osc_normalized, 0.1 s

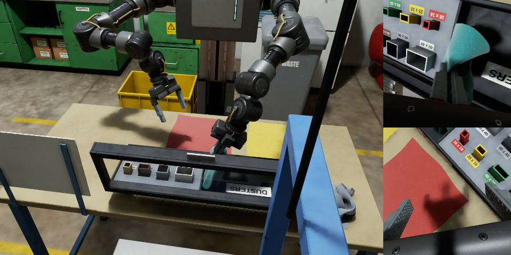R 494 -129 188, 24 40 -88, 86 -52 0, 110. L 664 48 147, -1 -43 -90, 2 90 -43, 3. Base. Camera 1513 84 884, -80 -11 -60, -14 99 0

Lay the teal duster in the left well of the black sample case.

[0.000, 0.000, 0.000, 0.000, 0.000, 0.000, -1.00, -0.002, 0.035, -0.020, -0.020, -0.001, -0.001, 0.91, 0.000, 0.000, 0.000]
